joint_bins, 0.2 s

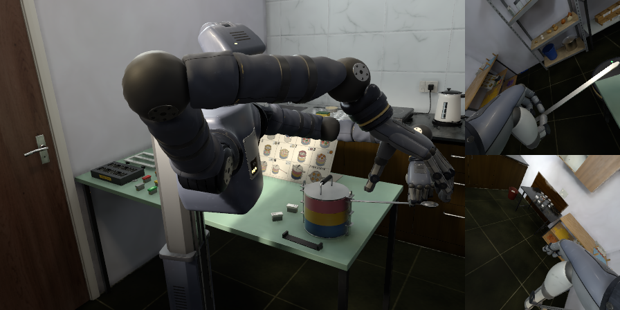R joints -6 130 26 121 105 -56 50, 464 -269 464, 0 0 -100, 100 0 0, 96, tips 15 -12 123, 21 106 124, 4 106 125, -13 107 122, -28 104 102. L joints 63 44 -60 76 103 -80 -67, 563 224 186, -2 0 -100, 2 100 0, 0, tips 18 -35 107, 19 -54 109, 6 -45 65, -10 -42 58, -21 -41 53. Torso joints 768. Base. Camera 362 -941 764, -29 90 -33, 96 28 -7

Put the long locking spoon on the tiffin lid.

128 128 128 128 127 128 128 255 128 128 128 128 128 128 128 128 128 128 128 128 128 128 128 132 120 121 106 135 112 90 0 128 128 128 128 128 128 128 128 128 128 128 128 128 128 128 129 128 128 128
